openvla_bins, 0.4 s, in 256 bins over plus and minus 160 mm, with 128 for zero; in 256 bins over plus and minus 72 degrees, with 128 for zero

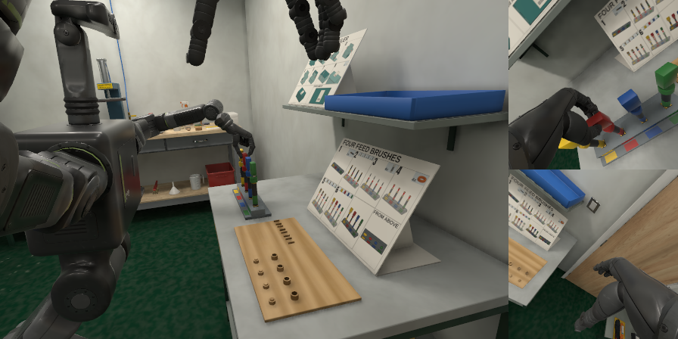R 4 -114 264, 7 96 28, 98 -12 18, 96, tips 15 -12 123, 21 106 124, 4 106 125, -13 107 122, -28 104 102. L -40 -61 1167, 9 96 28, -98 14 -15, 12, tips 15 -32 124, 24 -59 125, 7 -59 125, -10 -43 56, -22 -42 51. Base. Camera 462, -7 -96 -28

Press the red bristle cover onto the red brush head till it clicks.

128 128 129 128 128 128 255 128 128 128 128 128 128 128 128 128 128 128 128 128 128 128 128 121 126 128 128 128 1 128 128 128 128 128 128 128 128 128 128 128 128 128 128 128 128 128 128
